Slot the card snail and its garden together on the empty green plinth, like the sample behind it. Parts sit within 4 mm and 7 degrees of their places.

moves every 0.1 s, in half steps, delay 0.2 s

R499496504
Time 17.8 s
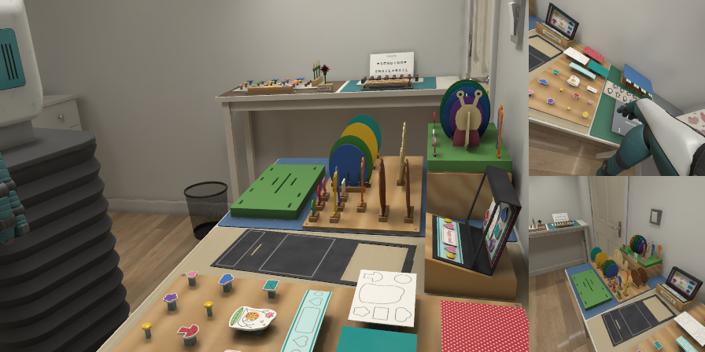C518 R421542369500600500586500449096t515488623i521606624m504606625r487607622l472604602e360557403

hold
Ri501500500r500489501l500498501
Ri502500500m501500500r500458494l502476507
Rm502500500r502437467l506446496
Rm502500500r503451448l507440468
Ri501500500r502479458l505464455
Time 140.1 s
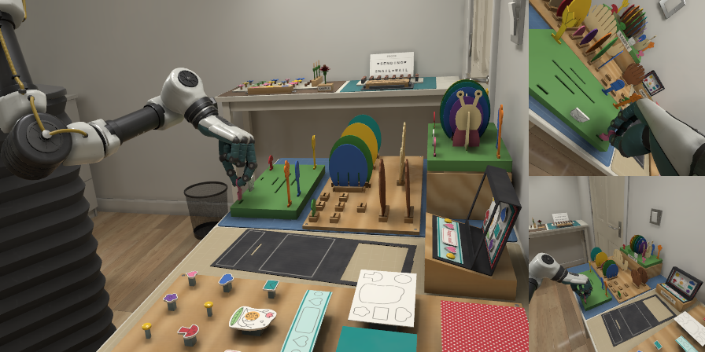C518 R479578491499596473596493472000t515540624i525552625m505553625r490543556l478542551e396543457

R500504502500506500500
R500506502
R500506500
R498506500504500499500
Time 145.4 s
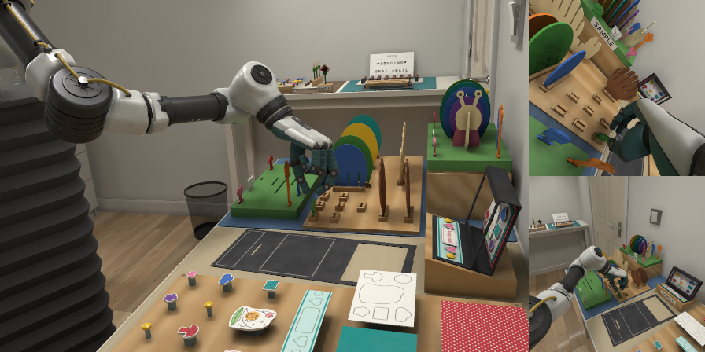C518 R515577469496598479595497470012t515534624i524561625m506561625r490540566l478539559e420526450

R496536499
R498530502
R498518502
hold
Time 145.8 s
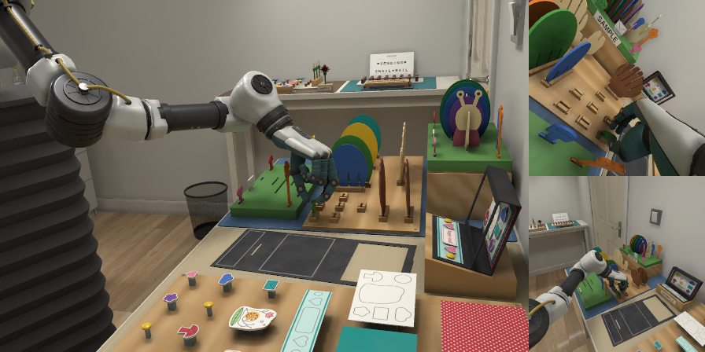C518 R515583469496598479595498470012t515534624i524561625m506561625r490540566l478539559e419529453

hold
Rt500503500i500496500m500496500
hold
Ri500495500m500496500
Rt500503500i500495500m500496500
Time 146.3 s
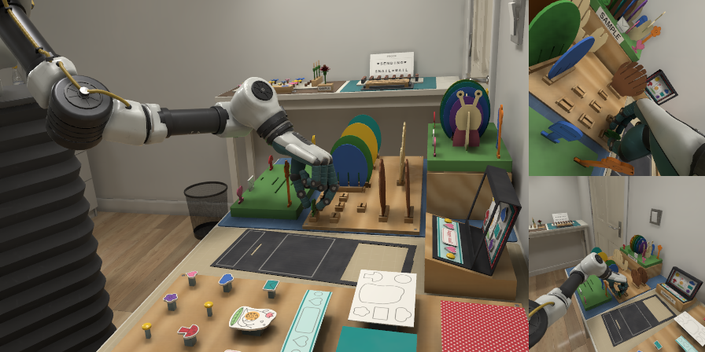C518 R515585469496598479595498470009t515535624i524559625m507559625r490540566l478539559e418530454

Ri500495500m500496500
Rt500503501i500495500m500496501
Rt499500500i500497500m500498500
Rt500507497i499497498m499498498r500500499
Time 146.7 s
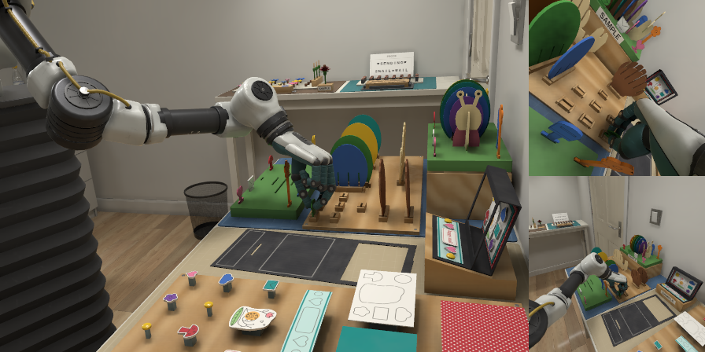C518 R515584469496598479595497470001t515538624i524553626m507554625r490540566l478539559e418529454

Rt502515494i498494497m499495496r500500497l501501497
Rt503520491i497491495m499492495
Rt502518493r500500497
Ri498490496r500500497l501500498
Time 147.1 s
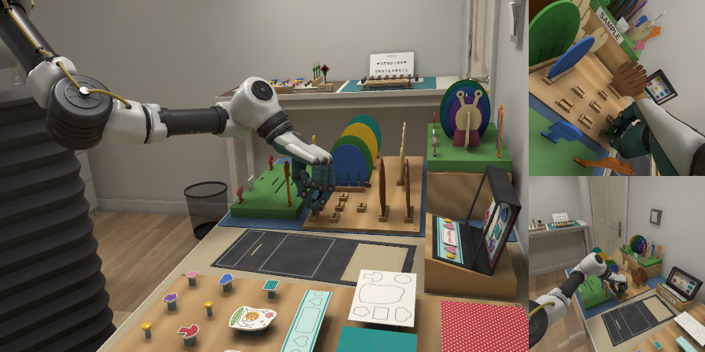C518 R515584469496598479595497470000t515540623i524552625m506553624r490540564l479540557e418529454

Ri498490496l500500498
Rr500500497l500500498
Rl500500498
Rr500501497l500501498
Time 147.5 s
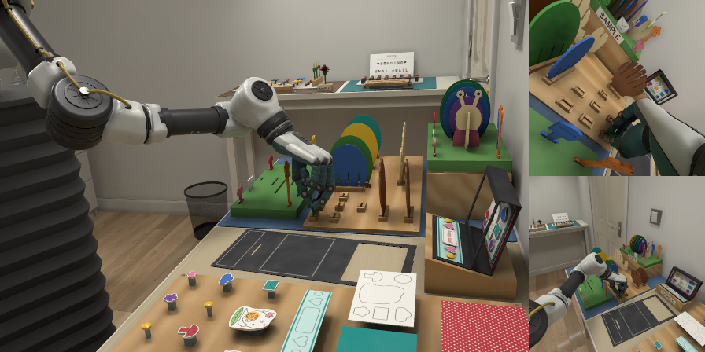C518 R515584469496598479595497470000t515540623i524552625m506553624r490540560l479540554e418529454

R498480502
R498452502
R497418508r500501499l500501498
R493394515
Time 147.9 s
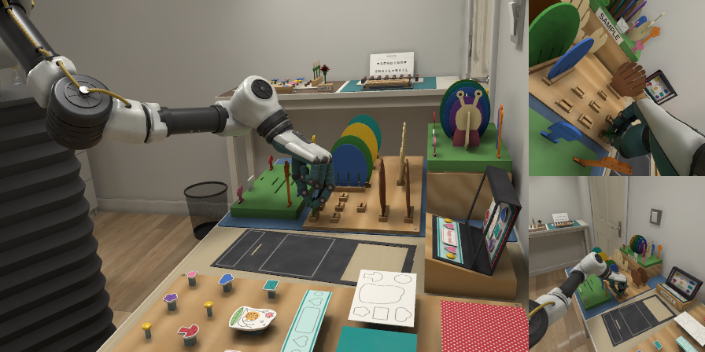C518 R515581469496598479595497470000t515540623i524552625m506553624r490541558l478541552e419528452

R484386532
R474392552498500500500r499501499
R464420577496498499500
R456452598496498499500
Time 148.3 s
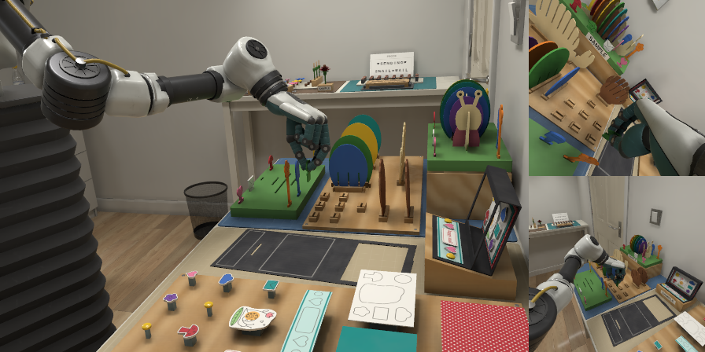C518 R512561474497598479595497470000t515540623i524552625m506553624r490542557l478542551e423518445

R450486611496498499500
R447510617496500499500
R447526615496500499500
R447536615496500499500
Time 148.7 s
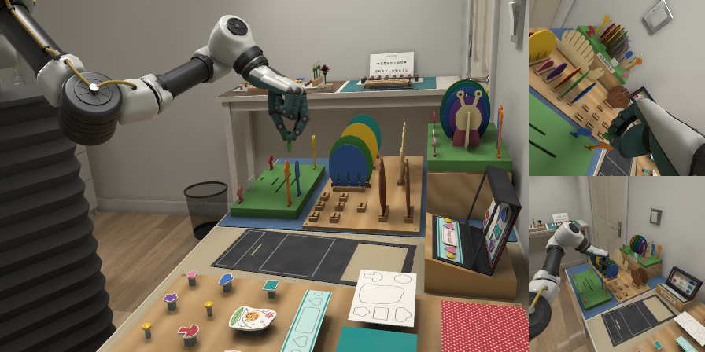C518 R504556494498597477596495471000t515540623i524552625m506553624r490542556l478542551e420534464

R448538613494498499500
R448542611
R455550596496498499500
R464566575
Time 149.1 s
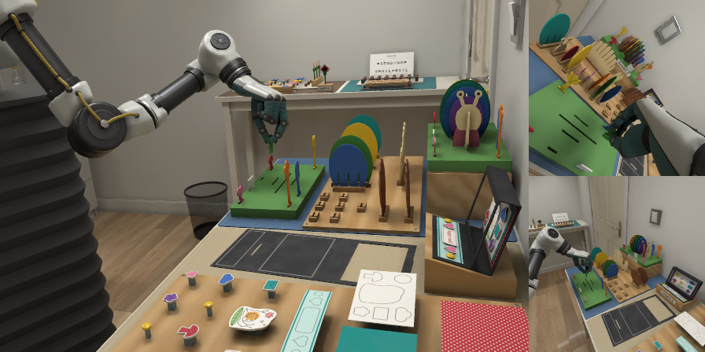C518 R494564515499596474596494472000t515540623i524552625m506553624r490542556l478542551e409546492

R476568544498500498500
R486560522
R495540505
R498522500
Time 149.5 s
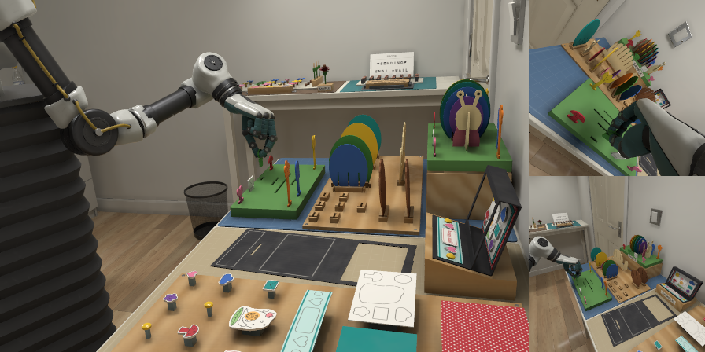C518 R489576526499596472596493472000t515540623i524552625m506553624r490542556l478542551e401549503

R498506500
hold
hold
hold
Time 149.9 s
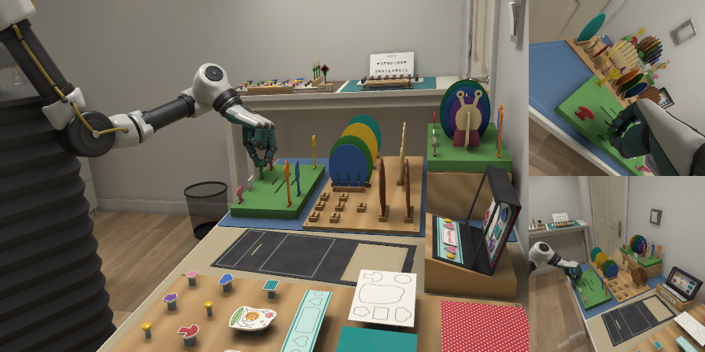C518 R489580526500596472596492472000t515540623i524552625m506553624r490542556l478542551e400549502

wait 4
R500498500500498500500
R500500500502496502500
R500502498504496503500
R498504500
R498504500i497489496
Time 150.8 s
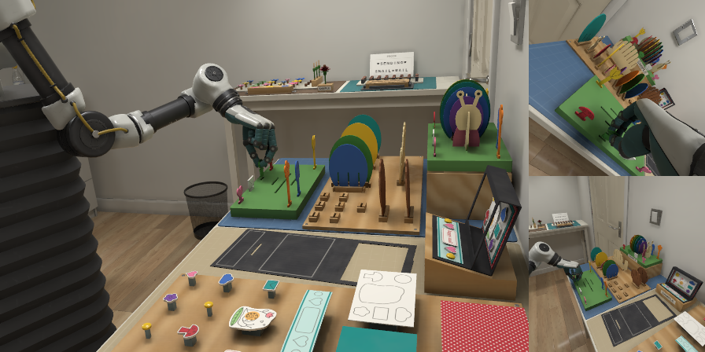C518 R489580526499596473596494474000t515540623i524552625m506553624r490542556l478542551e400549501

R498504502
R496504499504500499500
R496506497511500496500
R497506495513500496500
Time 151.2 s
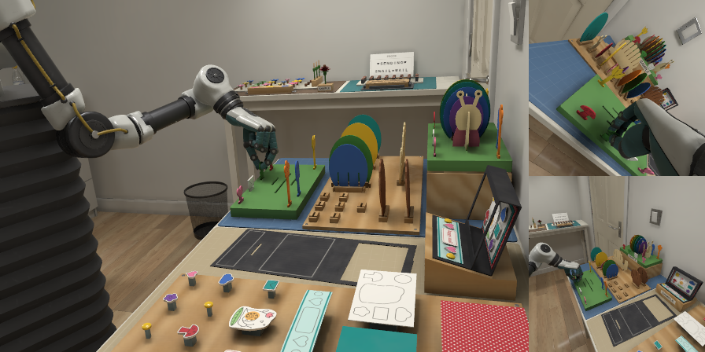C518 R490581526499597474596494474000t515540623i524552625m506553624r490542556l478542551e400549501

R497506495
R496508499
R498496502
hold
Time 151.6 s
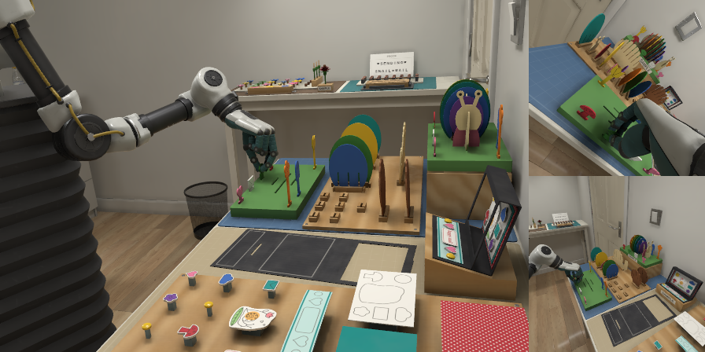C518 R489582526501598481596494474000t515540623i524552625m506552624r490542556l478542551e399550498

hold
R498496500
hold
hold
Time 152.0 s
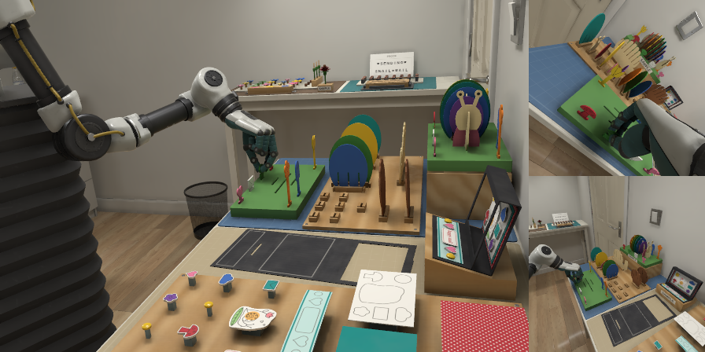C518 R489583526500598480596494474000t515540623i524552625m506552624r490542556l478542551e399550498

R498496500500500498500i497489495m500493497
R496496499501500496500
R494494499503500494500
R494498501503500494500
